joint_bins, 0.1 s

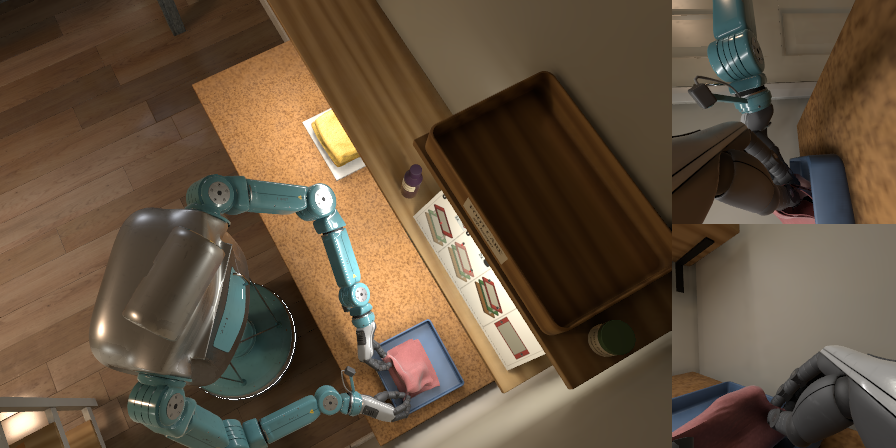R joints 28 19 -43 80 -44 -34 125, 624 -126 44, 66 46 -60, 74 -55 39, 0, tips 16 42 122, 20 56 125, 4 57 124. L joints 59 23 -88 79 -2 -3 8, 558 -40 45, 74 -28 -61, 15 96 -25, 0, tips 12 -40 125, 20 -50 126, 4 -51 126. Torso joints 325. Base. Camera 449 -173 1698, -6 30 -95, 98 18 -1

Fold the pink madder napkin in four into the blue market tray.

128 128 128 128 128 128 128 0 128 128 128 128 128 128 128 128 128 128 128 128 128 128 128 128 0 128 128 128 128 128 128 128 128 128 128 128 128 128
